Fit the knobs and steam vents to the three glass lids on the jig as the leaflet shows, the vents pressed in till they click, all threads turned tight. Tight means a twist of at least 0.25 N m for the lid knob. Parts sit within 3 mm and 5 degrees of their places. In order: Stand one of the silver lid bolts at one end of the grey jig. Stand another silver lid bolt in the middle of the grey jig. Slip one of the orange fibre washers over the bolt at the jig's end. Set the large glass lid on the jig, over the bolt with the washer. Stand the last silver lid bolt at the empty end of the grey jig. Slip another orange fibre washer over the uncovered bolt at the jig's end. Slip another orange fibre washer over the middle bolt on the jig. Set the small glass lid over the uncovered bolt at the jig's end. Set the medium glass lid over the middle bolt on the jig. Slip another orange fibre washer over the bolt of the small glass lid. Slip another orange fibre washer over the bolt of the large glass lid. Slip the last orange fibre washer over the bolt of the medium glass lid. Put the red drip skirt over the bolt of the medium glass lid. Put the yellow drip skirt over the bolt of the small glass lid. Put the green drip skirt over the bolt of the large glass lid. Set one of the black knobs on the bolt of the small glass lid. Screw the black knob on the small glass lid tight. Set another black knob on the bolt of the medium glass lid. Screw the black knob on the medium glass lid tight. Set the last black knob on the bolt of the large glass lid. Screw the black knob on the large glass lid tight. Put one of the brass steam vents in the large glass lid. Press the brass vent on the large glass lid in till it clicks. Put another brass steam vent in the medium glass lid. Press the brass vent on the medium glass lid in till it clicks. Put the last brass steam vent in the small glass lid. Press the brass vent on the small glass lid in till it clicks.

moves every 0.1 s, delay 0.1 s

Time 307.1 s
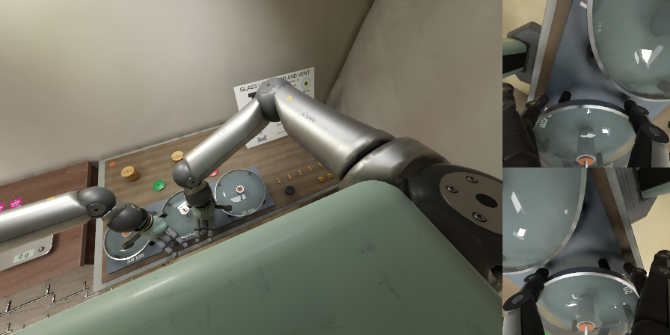C559 R459669299492600501497500400116t500432645i523600631m500566647r477603629e517566339 L421670285506600506432500574117t500569644i523398629m500434647r477397628e363562245

R501490499i500502498 L501491499
R501484500 L501485499t500499500
R502479500 L502480500
R508475502 L501477500t500499501
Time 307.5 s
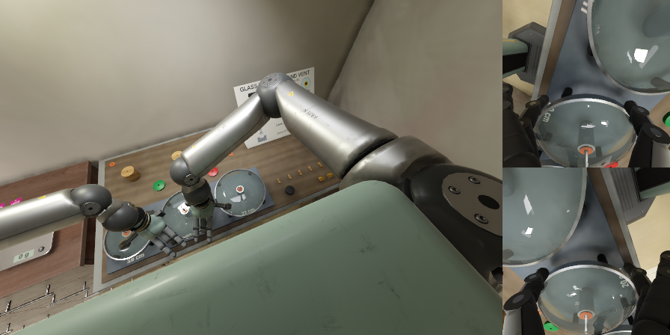C559 R459664299492600501497500400116t500432645i523603629m500566647r477603629e518563339 L421665285506600506432500574117t500569644i523398629m500434647r477397629e363560244

R516473505 L501476499
R527473510 L502470499
R537474514 L502464500
R544477517e546478515 L502465500e497479498
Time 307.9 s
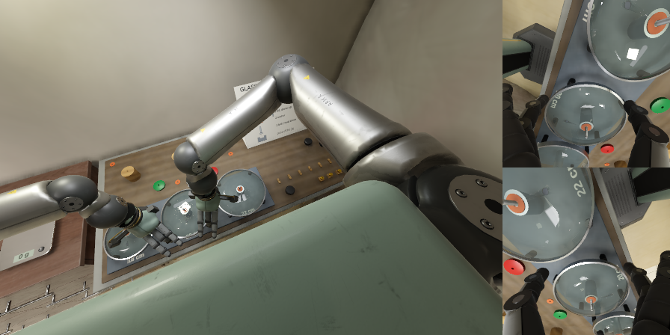C559 R467652302491600501497501400116t500432645i523603629m500566647r477603629e525556343 L422652285506600506433500574116t500568645i523398629m500434647r477397629e362554242

R548481519e551479513 L501472500e498482498
R548487519 L501484500e500490500
R550492520 L501494499
R550495520
